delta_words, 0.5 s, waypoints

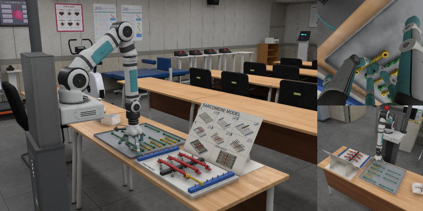R -147 665 1659, 0 100 0, 81 0 58, 6, tips 0 -11 145, 108 -35 134, 6 9 145, -6 9 145, -108 -35 133. Base. Camera 1404, 0 24 97, 100 1 0

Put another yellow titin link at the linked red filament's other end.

R up 19 near 2 tipaway 0 open 11t500528477i487504509m485477479r515478480l511504508 B500500500
